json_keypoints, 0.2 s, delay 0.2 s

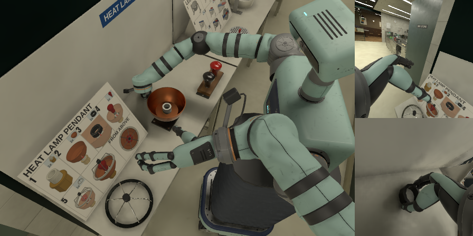R 592 -259 15, 0 0 -100, 14 -99 0, 47, tips 13 10 105, 18 70 105, 3 70 105. L 388 262 515, 75 -40 -53, -54 -83 -13, 81, tips 13 10 103, 18 -89 104, 3 -89 105. Base. Camera 320 475 935, 8 -55 -83, -99 -16 0
{"right": {"points": [592.0, -259.0, 134.9, 587.8, -225.8, 14.8, 597.2, -292.7, 15.0], "thumb": [12.9, 10.1, 104.6], "index": [17.8, 70.4, 105.2], "middle": [3.1, 70.0, 105.2]}, "left": {"points": [298.0, 310.5, 577.7, 360.6, 220.1, 508.2, 414.8, 303.8, 520.9], "thumb": [12.7, 10.3, 103.3], "index": [17.8, -89.0, 104.3], "middle": [3.4, -89.5, 105.3]}, "base": [0.0, 0.0, 0.000]}

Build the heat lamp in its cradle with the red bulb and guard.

{"right": {"points": [592.5, -258.9, 157.9, 589.3, -233.2, 37.8, 596.6, -285.2, 38.0], "thumb": [14.6, 32.7, 100.6], "index": [17.1, 55.5, 103.4], "middle": [3.4, 61.4, 103.5]}, "left": {"points": [297.8, 310.6, 577.6, 360.5, 220.3, 508.1, 414.8, 304.0, 521.0]}}
